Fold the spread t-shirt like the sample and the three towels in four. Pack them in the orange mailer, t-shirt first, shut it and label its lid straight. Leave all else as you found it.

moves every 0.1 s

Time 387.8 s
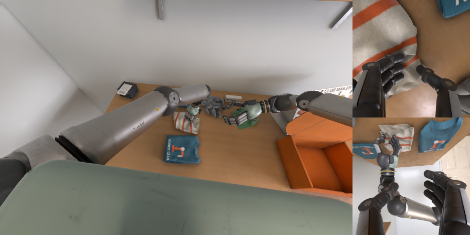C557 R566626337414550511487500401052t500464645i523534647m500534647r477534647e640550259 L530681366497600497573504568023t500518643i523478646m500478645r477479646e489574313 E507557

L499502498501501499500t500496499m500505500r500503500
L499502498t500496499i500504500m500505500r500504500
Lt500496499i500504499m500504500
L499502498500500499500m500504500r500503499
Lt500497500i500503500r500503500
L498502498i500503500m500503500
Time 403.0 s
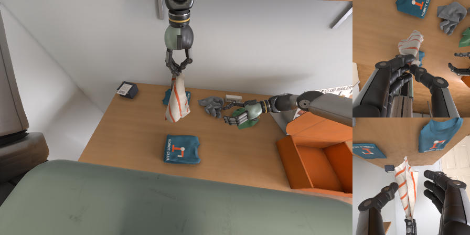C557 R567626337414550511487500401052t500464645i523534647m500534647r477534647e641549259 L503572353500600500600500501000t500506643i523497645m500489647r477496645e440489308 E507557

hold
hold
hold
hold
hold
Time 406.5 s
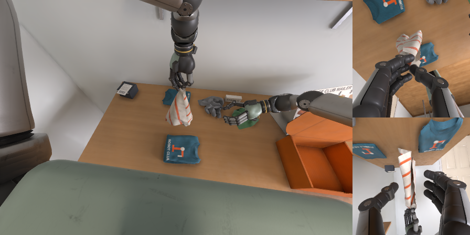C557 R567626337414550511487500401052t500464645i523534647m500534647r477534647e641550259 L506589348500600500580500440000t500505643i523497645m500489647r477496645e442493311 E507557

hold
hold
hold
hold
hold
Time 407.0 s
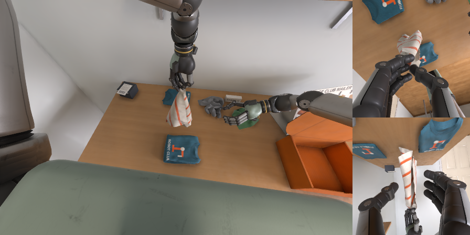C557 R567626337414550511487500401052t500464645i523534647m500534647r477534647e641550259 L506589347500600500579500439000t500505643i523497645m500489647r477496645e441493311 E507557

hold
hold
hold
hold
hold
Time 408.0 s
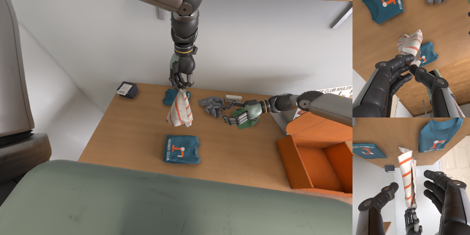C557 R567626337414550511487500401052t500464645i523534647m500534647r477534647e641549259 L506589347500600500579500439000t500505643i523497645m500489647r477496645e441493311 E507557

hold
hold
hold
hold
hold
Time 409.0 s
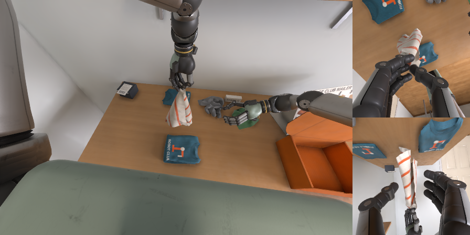C557 R567626337414550511487500401052t500464645i523534647m500534647r477534647e641549259 L506589347500600500579500439000t500505643i523497645m500489647r477496645e441493311 E507557

hold
hold
hold
hold
hold
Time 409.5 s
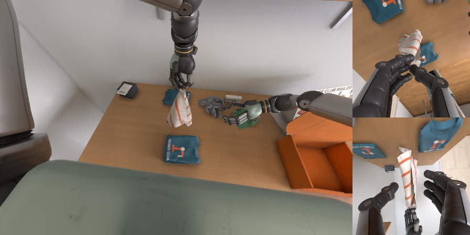C557 R567626337414550511487500401052t500464645i523534647m500534647r477534647e641549259 L506589347500600500579500439000t500505643i523497645m500489647r477496645e441493311 E507557

hold
hold
hold
hold
hold
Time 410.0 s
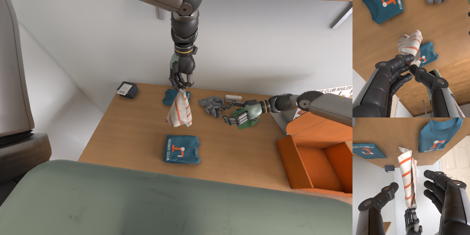C557 R567626337414550511487500401052t500464645i523534647m500534647r477534647e641549259 L506589347500600500579500439000t500505643i523497645m500489647r477496645e441493311 E507557

hold
hold
hold
hold
hold
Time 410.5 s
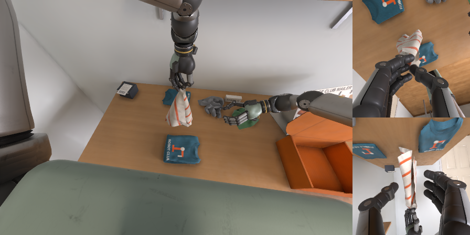C557 R567626337414550511487500401052t500464645i523534647m500534647r477534647e641549259 L506589347500600500579500439000t500505643i523497645m500489647r477496645e441493311 E507557

hold
hold
hold
hold
hold
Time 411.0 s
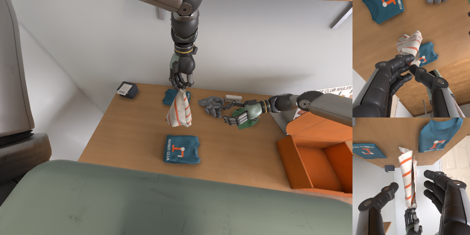C557 R567626337414550511487500401052t500464645i523534647m500534647r477534647e641549259 L506589347500600500579500439000t500505643i523497645m500489647r477496645e441493311 E507557

hold
hold
hold
hold
hold
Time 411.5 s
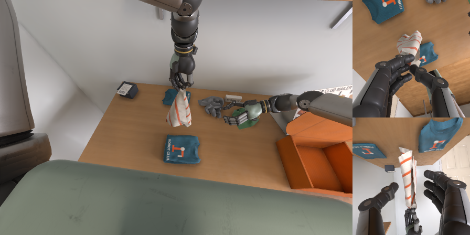C557 R567626337414550511487500401052t500464645i523534647m500534647r477534647e641549259 L506589347500600500579500439000t500505643i523497645m500489647r477496645e441493311 E507557

hold
hold
hold
hold
hold
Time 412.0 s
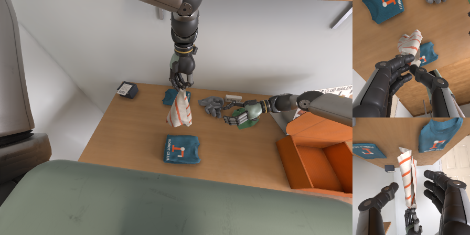C557 R567626337414550511487500401052t500464645i523534647m500534647r477534647e641549259 L506589347500600500579500439000t500505643i523497645m500489647r477496645e441493311 E507557

hold
hold
hold
hold
hold
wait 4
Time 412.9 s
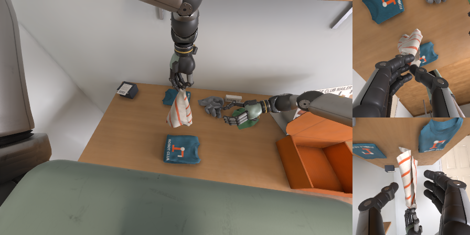C557 R567626337414550511487500401052t500464645i523534647m500534647r477534647e641549259 L506589347500600500579500439000t500505643i523497645m500489647r477496645e441493311 E507557

hold
hold
hold
hold
hold
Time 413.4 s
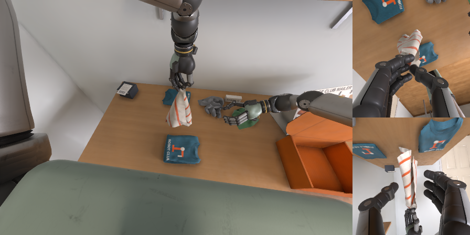C557 R567626337414550511487500401052t500464645i523534647m500534647r477534647e641549259 L506589347500600500579500439000t500505643i523497645m500489647r477496645e441493311 E507557

hold
hold
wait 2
R493503498500502501500t500501500
R488508497500504501500t500502500i500498500m500498500r500498500
R483513496501506501500t500504499r500498499
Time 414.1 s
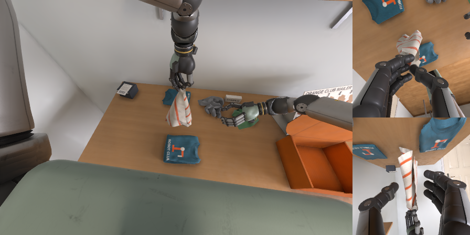C557 R564628337414549513484499401051t500465645i523533647m500534647r477533647e641551258 L506589347500600500579500439000t500505643i523497645m500489647r477496645e441493311 E507557

R478516495501507501500t500502500r500498500
R474519494501509502500
R471520495501510502500t500504500i500497500m500498500r500497500e498512503
R470521496501510502500t500501500i500498500r500498500
R470520496500510502500t500504500i500495500m500495500r500495500
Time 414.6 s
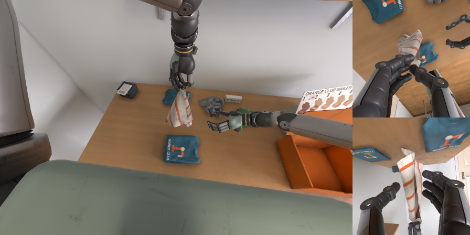C557 R549639335416546529467500406045t500468645i523530647m500531647r477530647e640558259 L506589347500600500579500439000t500505643i523497645m500489647r477496645e441493311 E507557

R469520496500510502500i500498500m500498500r500498500
R469520497501509501500t500507498i500497499m500497499r500497499
R469519497501508501500t500502500i500497500m500498500r500498500
R469518497501508501500t500504500i500495500m500495500r500496500
R471517498501508501500e487520516
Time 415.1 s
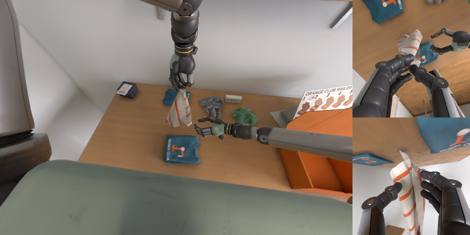C557 R533650334421544542453500412035t500473645i523525647m500526647r477526647e636569265 L506589347500600500579500439000t500505643i523497645m500489647r477496645e442493311 E507557

R474514499501507501500i500499500m500499500r500499500
R479511499501505501500t500501500i500499500m500499500r500499500
R485507499501504501500t500501500i500499500m500499500
R490503499t500504499i500497499m500497499r500497499
R492501499t500502500i500498500m500498500r500498500
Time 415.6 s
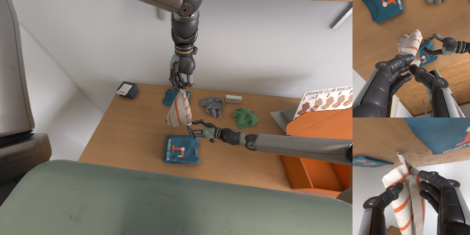C557 R525655335423542549446500416031t500475645i523523647m500524646r477524646e631577270 L507589347500600500579500439000t500505643i523497645m500489647r477496645e442493311 E507557

R490500500t500503500
R487500501t500500501
R486500502
R485500502m500499500r500499500
R485500501
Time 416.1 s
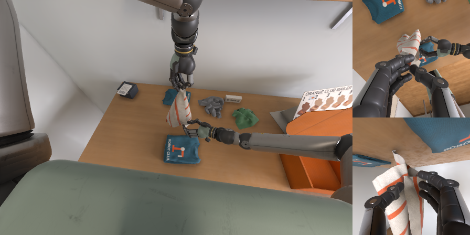C557 R518656336423542549446500416028t500476645i523522647m500522647r477522646e628579273 L507589347500600500579500439000t500505643i523497645m500489647r477496645e442493311 E507557

R485500500
R486500501
R487500501
R489500501
R493500500e495499508
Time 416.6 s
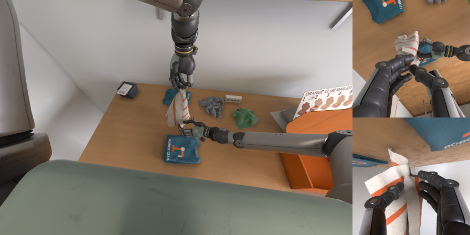C557 R512656337423542549446500416028t500476645i523522647m500522646r477522646e624582277 L507589347500600500579500439000t500505643i523497645m500489647r477496645e442493311 E507557

R496499499e497498506
Re499499502
hold
hold
hold
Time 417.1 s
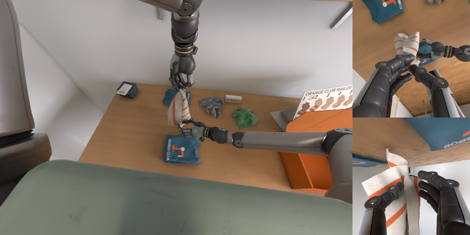C557 R511656337423542549446500416028t500476645i523522647m500522646r477522646e623582278 L507589347500600500579500439000t500505643i523497645m500489647r477496645e442493311 E507557

hold
hold
R500500499
hold
hold
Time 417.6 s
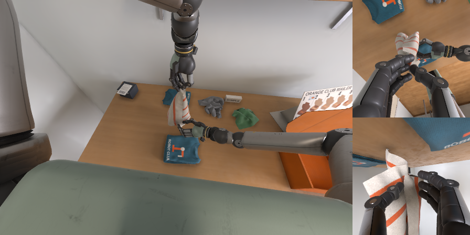C557 R511656337423542549446500416028t500476645i523522647m500522646r477522646e623582278 L507589347500600500579500439000t500505643i523497645m500489647r477496645e442493311 E507557

hold
hold
hold
hold
hold
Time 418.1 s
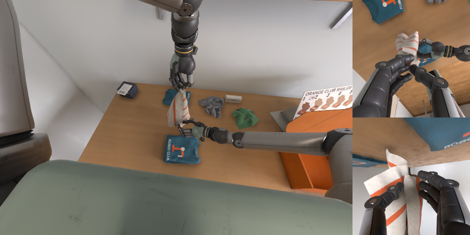C557 R511656337423542549446500416028t500476645i523522647m500522646r477522646e623582278 L507589347500600500579500439000t500505643i523497645m500489647r477496645e442493311 E507557

hold
hold
hold
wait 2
R500499500t500501500
R500499501t500505499i500498500m500498500r500499500
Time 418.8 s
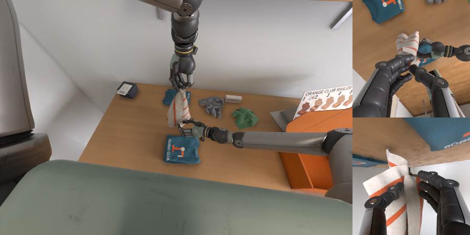C557 R511656337423542549446500416028t500476645i523522647m500522646r477522646e623582278 L507589347500600500579500439000t500505643i523497645m500489647r477496645e442493311 E507557

R501499501t500502500i500499500m500499500
R501499501t500505500i500495500m500496500r500496500
R501500502t500504500i500495500m500495500r500496500
R501500502t500505500i500495500r500495500
R501499502t500504500i500495500m500495500r500495500
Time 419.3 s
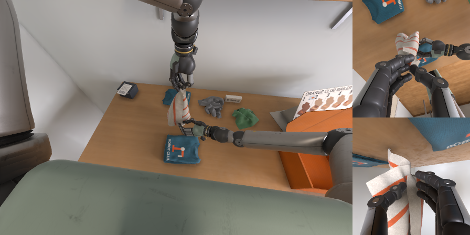C557 R512656338423542549446500416017t500482645i523516647m500517646r477517646e623581278 L507589347500600500579500439000t500505643i523497645m500489647r477496645e442493311 E507557

R501499503t500505500i500495500m500495500r500495500
R501499502r500495500
R500499501t500504499i500498500m500499500r500499500
R500499501t500501500i500499500m500499500r500499500
R500499501t500504500i500496500m500496500r500497500
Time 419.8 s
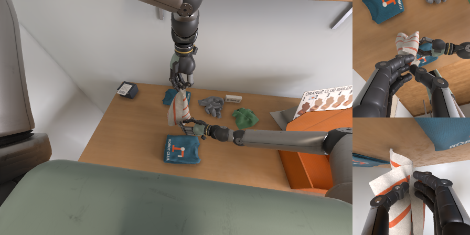C557 R513656340423542549446500416009t500487645i523512647m500513647r477513646e623581278 L507589347500600500579500439000t500505643i523497645m500489647r477496645e442493311 E507557

R501499501t500504500i500495500m500495500r500495500
Rt500505500i500495500m500495500
Rt500505500i500495500m500495500r500495500
R499499498t500505500i500495500m500495500r500495500
R499499497t500505500i500495500m500495500r500495500
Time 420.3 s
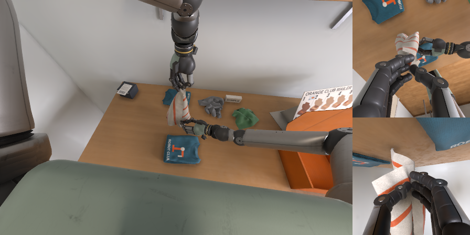C557 R514656340423542549446500416000t500492645i523506647m500507647r477507647e623581278 L507589347500600500579500439000t500505643i523497645m500489647r477496645e442493311 E507557

R498499496t500505500i500494500m500494500r500495500
Rt500506500m500493499r500495500
Rt500505498i500498499m500495498r500498499
Rt500510495i500496498m500492496r500496498
Rt500513493i500494497m500489495r500495497
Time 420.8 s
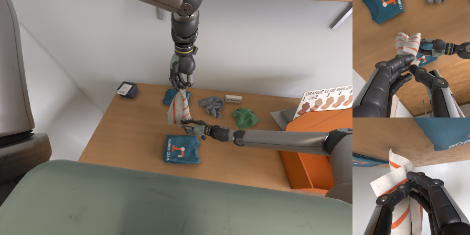C557 R513656339423542549446500416000t500495645i523499646m500508649r477501646e624581278 L507589347500600500579500439000t500505643i523497645m500489647r477496645e442493311 E507557

Rr500495498
hold
Rt500511495
hold
hold
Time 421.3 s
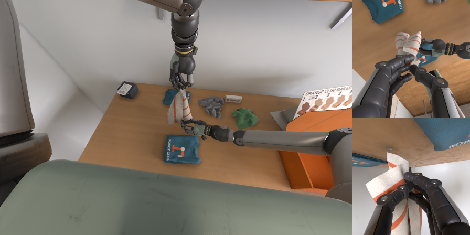C557 R513656339423542549446500416000t500496645i523495644m500508649r477496644e624581278 L507589347500600500579500439000t500505643i523497645m500489647r477496645e442493311 E507557

hold
hold
hold
hold
hold
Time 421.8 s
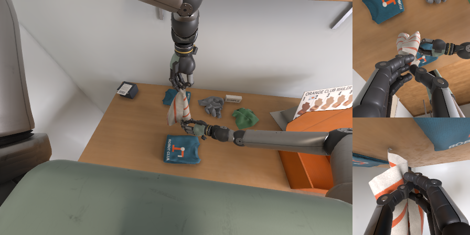C557 R513656339423542549446500416000t500496645i523495644m500508649r477496644e624581278 L507589347500600500579500439000t500505643i523497645m500489647r477496645e442493311 E507557

hold
hold
hold
hold
hold
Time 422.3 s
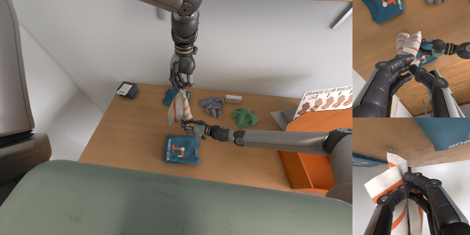C557 R513656339423542549446500416000t500496645i523495644m500508649r477496644e624581278 L507589347500600500579500439000t500505643i523497645m500489647r477496645e442493311 E507557

hold
hold
hold
hold
hold
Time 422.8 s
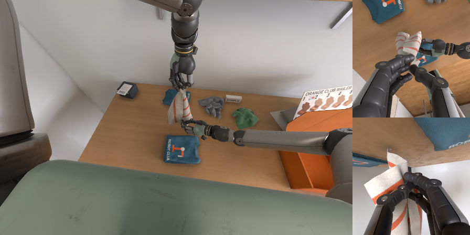C557 R513656339423542549446500416000t500496645i523495644m500508649r477496644e624581278 L507589347500600500579500439000t500505643i523497645m500489647r477496645e442493311 E507557

hold
hold
hold
hold
hold
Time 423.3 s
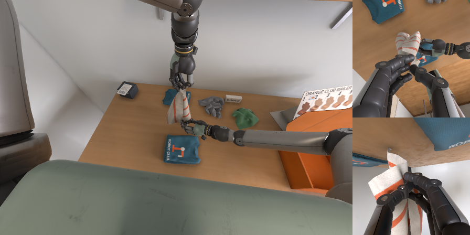C557 R513656339423542549446500416000t500496645i523495644m500508649r477496644e624581278 L507589347500600500579500439000t500505643i523497645m500489647r477496645e442493311 E507557

hold
hold
hold
hold
hold
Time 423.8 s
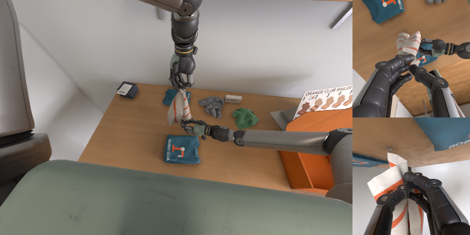C557 R513656339423542549446500416000t500496645i523495644m500508649r477496644e624581278 L507589347500600500579500439000t500505643i523497645m500489647r477496645e442493311 E507557

hold
hold
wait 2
R504498498498497500500 L499497499500499500500
R509496496496495501500t500510495i500501500 L498495500500497500500
R514494495495493501500t500505497i500504501m500491496r500504501 L497493500500496500500
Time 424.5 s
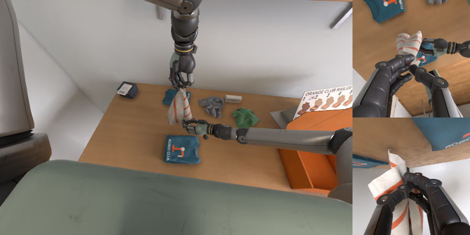C557 R516655338421543543451496413000t500496645i523495644m500508649r477496644e625579277 L506588348500600500581500442000t500505643i523497645m500489647r477496645e442493311 E507557

R516493493493490501500t500502499i500506502m500493497r500505502 L497491500500495500500
R518491494492488502500t500495500i500511503m500498498r500510503 L497489501500494500500
R520491494491487502500t500499500i500506502m500496498r500505502 L496489501500493500500
R520491495491487502500t500496500i500507501m500499498r500507501 L496490501500493500500
R520490496492488502500t500500499i500502500m500498498r500502500 L496490501500493500500
